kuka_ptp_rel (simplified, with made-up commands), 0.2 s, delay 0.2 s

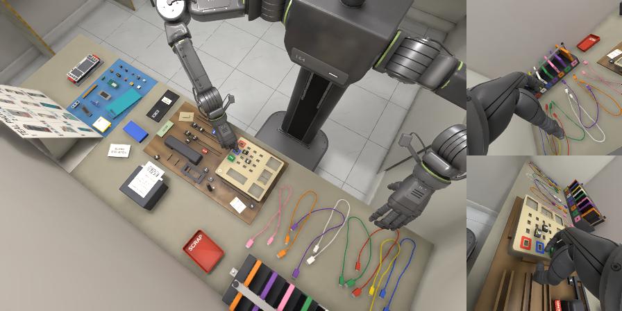R joints 91 57 -122 118 77 -26 -3, 422 -139 883, -1 0 -100, 40 92 0, 14, tips 15 21 91, 14 58 92, 6 37 62, -8 34 56, -18 33 50. L joints 135 89 -115 131 79 -77 43, 423 332 1129, 0 0 -100, -100 0 0, 81, tips 13 10 103, 18 -89 104, 3 -90 105, -11 -90 102, -24 -88 86. Torso joints 754. Base. Camera 711 111 1738, -28 -23 -93, -58 81 -3

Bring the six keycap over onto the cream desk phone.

R: PTP_REL {A1 -4.64, A2 5.20, A3 4.36, A4 1.97, A5 -10.74, A6 -7.73, A7 19.23}
R: GRIP(14.6)
L: PTP_REL {A1 -0.04, A2 -0.10, A3 -0.03, A4 -0.05, A5 -0.02, A6 0.05, A7 0.05}
